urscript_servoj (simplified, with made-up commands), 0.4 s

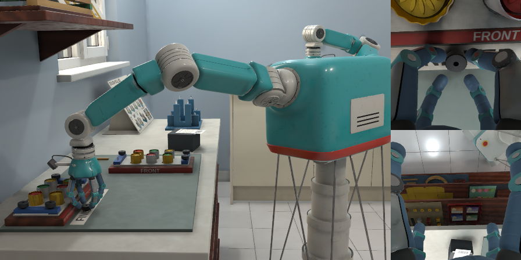R joints 82 81 -42 137 121 -102 -9, 281 -266 258, 0 0 -100, 0 100 0, 126, tips 0 -73 123, 72 0 123, 0 72 123, -72 0 123. L joints 55 108 -102 67 -47 57 -43, 235 773 34, 0 -1 -100, 100 2 0, 34, tips 0 24 123, 24 0 123, 0 -24 123, -23 0 123. Torso joints 393. Base. Camera -836 1260 457, 76 -62 -20, -63 -77 -2
right: servoj([1.4259, 1.4153, -0.7297, 2.3990, 2.1044, -1.7767, -0.1657])
right: rq_move(0)
right: set_thumb([0.000, -0.073, 0.123])
right: set_index([0.072, 0.000, 0.123])
right: set_middle([0.000, 0.072, 0.123])
right: set_ring([-0.072, 0.000, 0.123])
left: servoj([0.9605, 1.8771, -1.7795, 1.1668, -0.8265, 0.9904, -0.7487])
left: rq_move(186)
left: set_thumb([0.000, 0.024, 0.123])
left: set_index([0.024, 0.000, 0.123])
left: set_middle([0.000, -0.024, 0.123])
left: set_ring([-0.023, 0.000, 0.123])
set_torso([0.393])
set_base([0.000, 0.000, 0.0000])

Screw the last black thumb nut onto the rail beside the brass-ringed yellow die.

left: servoj([0.9396, 1.8640, -1.7889, 1.1689, -0.8070, 0.9603, -0.7163])
left: rq_move(185)
left: set_index([0.023, 0.000, 0.123])
left: set_middle([0.000, -0.024, 0.124])
left: set_ring([-0.023, 0.000, 0.124])
